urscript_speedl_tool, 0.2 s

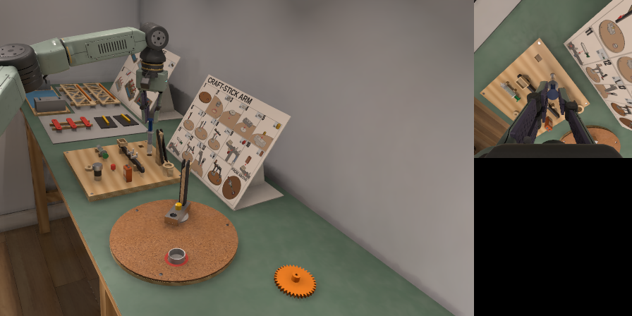R -216 426 1095, 0 100 0, 100 0 -6, 18. Base. Camera 560, 6 44 90, 99 -13 0

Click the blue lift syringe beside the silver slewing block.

speedl(in_tool([-0.002, 0.001, -0.059, 0.00, 0.00, 0.00]), a=5)
rq_move(228)
set_base([0.000, 0.000, 0.00])
